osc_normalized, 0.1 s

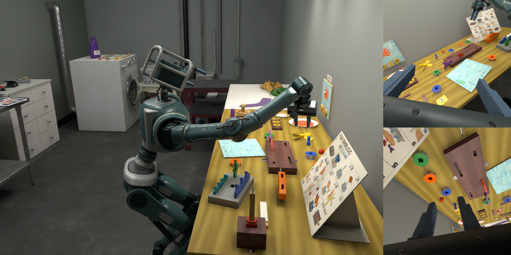R 589 -374 256, 27 43 -86, -85 53 0, 38. L 253 327 341, 69 -67 -27, -71 -55 -44, 110. Base. Camera -38 -1661 709, 11 94 -32, 99 -13 -3

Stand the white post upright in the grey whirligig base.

[0.000, 0.000, 0.000, 0.000, 0.000, 0.000, 0.32, 0.000, 0.000, 0.000, 0.000, 0.000, 0.000, -1.00, 0.018, -0.029, -0.097]
